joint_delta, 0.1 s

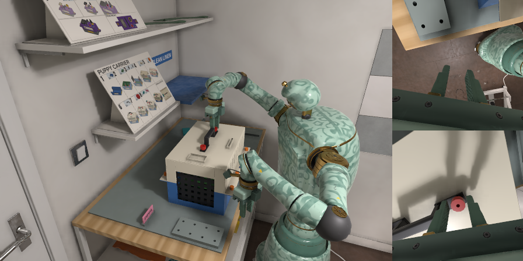R joints 136 28 -101 92 -98 118 -123, 475 -124 1156, 0 0 -100, -57 -82 0, 34. L joints 107 69 -83 126 143 -124 52, 398 302 1019, 0 2 -100, -76 -65 -1, 30. Torso joints 276. Base. Camera 597 1039 1728, -2 -89 -45, -100 3 -1

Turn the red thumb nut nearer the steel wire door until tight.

R504499493500507494319500 B500500500
